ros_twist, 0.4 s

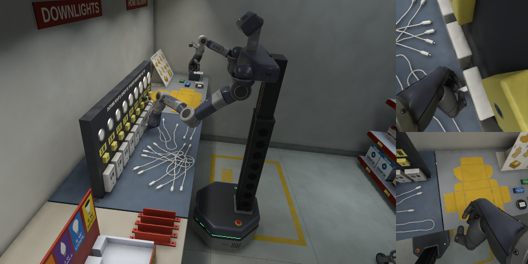R 356 -387 302, -27 51 -82, 69 -49 -53, 10, tips 17 29 106, 18 65 108, 6 43 75, -10 41 66, -21 39 59. L 613 3 37, 42 -48 -78, 2 -85 53, 0, tips 15 -37 105, 18 -58 108, 7 -45 63, -10 -43 56, -22 -42 50. Base. Camera 227 1400 850, 3 -86 -50, -99 -8 8

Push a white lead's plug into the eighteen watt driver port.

right_twist: {linear: {x: 0.001, y: 0.000, z: 0.000}, angular: {x: 0.00, y: 0.00, z: 0.00}}
right_gripper: {position: 0.009}
right_thumb: {thumb_x: 0.000, thumb_y: 0.000, thumb_z: 0.000}
right_index: {index_x: 0.000, index_y: 0.000, index_z: 0.000}
right_middle: {middle_x: 0.000, middle_y: 0.000, middle_z: 0.000}
right_ring: {ring_x: 0.000, ring_y: 0.000, ring_z: 0.000}
right_little: {little_x: 0.000, little_y: 0.000, little_z: 0.000}
left_twist: {linear: {x: -0.007, y: 0.000, z: -0.001}, angular: {x: 0.00, y: 0.00, z: 0.00}}
left_gripper: {position: 0.006}
left_thumb: {thumb_x: -0.009, thumb_y: 0.045, thumb_z: 0.022}
left_index: {index_x: -0.011, index_y: -0.048, index_z: 0.023}
left_middle: {middle_x: 0.000, middle_y: 0.000, middle_z: 0.000}
left_ring: {ring_x: 0.000, ring_y: 0.000, ring_z: 0.000}
left_little: {little_x: 0.000, little_y: 0.000, little_z: 0.000}
cmd_vel: {linear: {x: 0.001, y: 0.000}, angular: {z: 0.000}}
